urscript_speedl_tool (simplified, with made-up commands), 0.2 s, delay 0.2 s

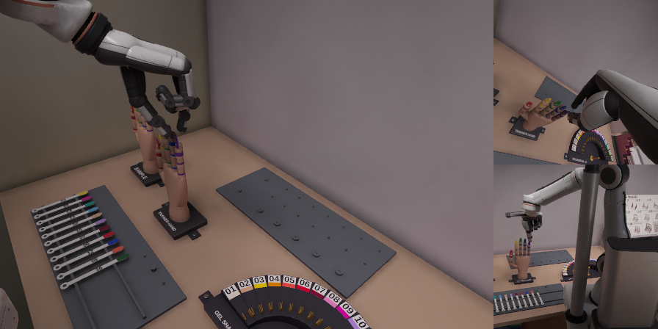R -137 275 567, 18 98 -3, 85 -14 52, 1, tips 21 50 176, 23 83 178, 9 62 105, -14 58 94, -30 55 84. Base. Camera 548, 1 54 84, 100 -2 0

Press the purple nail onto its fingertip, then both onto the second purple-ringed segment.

speedl(in_tool([-0.050, -0.037, -0.129, 0.00, 0.00, 0.00]), a=5)
rq_move(194)
set_thumb([-0.004, -0.055, 0.000])
set_index([-0.002, 0.053, -0.001])
set_middle([0.000, 0.000, 0.000])
set_ring([0.000, 0.000, 0.000])
set_little([0.000, 0.000, 0.000])
set_base([0.000, 0.000, 0.00])
